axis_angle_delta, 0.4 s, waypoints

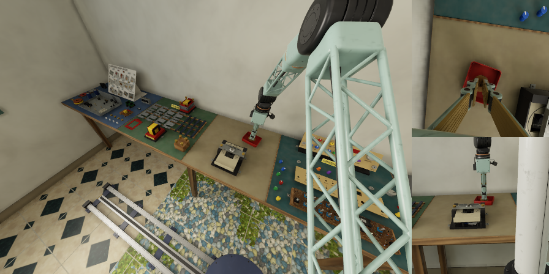R 850 284 48, 0 0 -100, -100 0 0, 13. Camera 51 249 782, 61 33 -72, 48 -88 0

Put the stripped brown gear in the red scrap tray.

position: 0.0 0.0 -1.2; rotation: 0.36 -0.53 -0.77 0.7; gripper: 2.8
